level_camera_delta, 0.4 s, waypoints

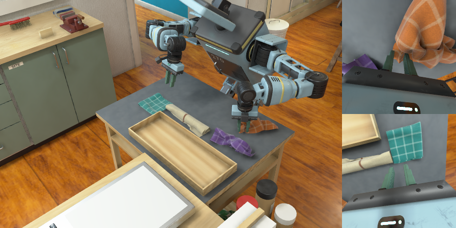R -60 908 1408, -21 97 -7, -65 -9 76, 26. L 274 1026 1172, 1 100 0, 99 -1 -16, 26. Base. Camera 1890, -4 62 79, 100 6 0

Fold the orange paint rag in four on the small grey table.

R500500500 L496502500500500500494
